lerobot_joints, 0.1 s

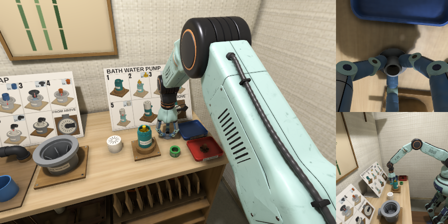R joints 16 46 78 2 49 -161, 560 -164 22, -1 -1 -100, -81 58 0, 20, tips 0 -17 146, 17 10 146, -15 9 146. Torso joints 286. Base. Camera 64 162 550, 69 -45 -57, -53 -85 3
{"j1.pos": 15.6, "j2.pos": 46.5, "j3.pos": 78.3, "j4.pos": 1.7, "j5.pos": 48.7, "j6.pos": -160.8, "grip.pos": 14, "thumb_x.pos": 0.0, "thumb_y.pos": -16.9, "thumb_z.pos": 146.3, "index_x.pos": 16.8, "index_y.pos": 9.6, "index_z.pos": 146.3, "middle_x.pos": -15.1, "middle_y.pos": 9.4, "middle_z.pos": 146.2, "t1.pos": 285.8, "forward.pos": 0.0, "left.pos": 0.0, "turn_left.pos": 0.0}

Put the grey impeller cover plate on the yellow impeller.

{"j1.pos": 15.6, "j2.pos": 46.3, "j3.pos": 78.3, "j4.pos": 1.7, "j5.pos": 48.9, "j6.pos": -160.8, "grip.pos": 4, "thumb_x.pos": 0.0, "thumb_y.pos": -1.7, "thumb_z.pos": 139.5, "index_x.pos": -2.9, "index_y.pos": -2.2, "index_z.pos": 135.5, "middle_x.pos": 3.3, "middle_y.pos": -1.8, "middle_z.pos": 135.6, "t1.pos": 285.8, "forward.pos": -0.1, "left.pos": 0.1, "turn_left.pos": 0.0}
